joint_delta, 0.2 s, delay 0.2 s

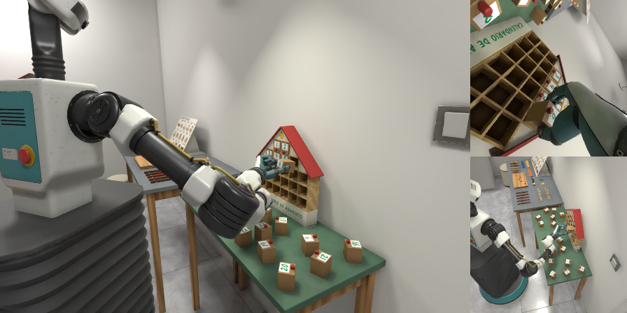R joints -16 60 98 -82 -30 46, 500 -489 231, 65 -75 14, 75 66 -1, 40, tips 15 19 124, 23 74 126, 6 74 125, -10 42 56, -22 42 51. Torso joints 284. Base. Camera -443 -651 506, 91 34 -24, 34 -94 -2

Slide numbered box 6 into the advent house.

R526491491511525477485t502518496i499490499m500493498r500500500l500500500 B500500500
